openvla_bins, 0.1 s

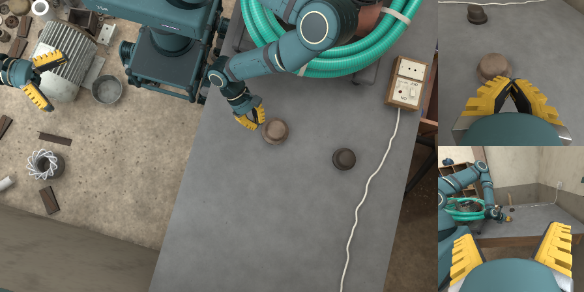R -379 -150 832, 97 22 4, -21 96 -16, 87. L 112 -72 1069, 52 68 52, -76 65 -9, 0. Camera 1112, 0 -13 -99

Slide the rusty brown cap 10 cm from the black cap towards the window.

128 128 128 128 128 128 254 134 125 135 128 128 128 1
